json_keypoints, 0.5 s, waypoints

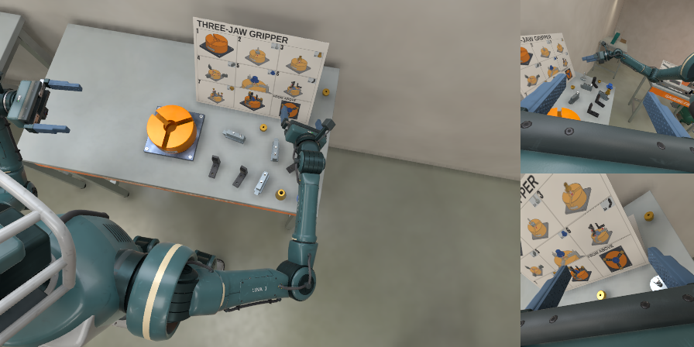R 590 -406 172, 83 22 -51, 2 -93 -37, 110. L 393 160 362, 18 -98 -7, -98 -18 12, 110. Base. Camera 150 -385 1079, 25 7 -97, 23 -97 -1
{"right": {"points": [490.5, -432.5, 233.9, 588.8, -345.5, 196.6, 591.1, -466.1, 148.1]}, "left": {"points": [371.8, 278.2, 370.0, 329.7, 148.4, 369.1, 456.5, 172.4, 354.1]}, "base": [0.0, 0.0, 0.000]}

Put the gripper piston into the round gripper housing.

{"right": {"points": [491.1, -450.6, 219.8, 579.9, -382.6, 141.7, 584.4, -512.5, 141.7]}, "left": {"points": [371.8, 278.2, 370.2, 329.6, 148.4, 369.3, 456.5, 172.4, 354.4]}}
